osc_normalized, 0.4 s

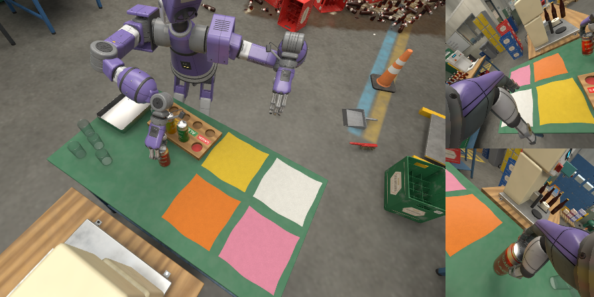R 590 35 164, 0 0 -100, 99 -17 0, 45, tips 15 13 124, 24 74 125, 7 72 125, -10 43 56. L 358 459 339, 0 0 -100, -100 0 0, 96, tips 15 12 123, 21 -106 124, 4 -106 125, -13 -107 122. Base. Camera 1061 329 1035, -53 -4 -85, -18 98 6

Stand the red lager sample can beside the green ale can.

[-0.312, 0.334, 0.011, -0.012, -0.001, -0.032, 0.36, 0.000, 0.000, 0.000, 0.000, 0.000, 0.000, 0.000, 0.000, 0.000, 0.000, 0.000, 0.000, 0.000, 0.000, 0.000, 0.000, 0.000, 0.000, -1.00, 0.000, 0.000, 0.000, 0.000, 0.000, 0.000, 0.000, 0.000, 0.000, 0.000, 0.000, 0.000, 0.000, 0.000, 0.000]
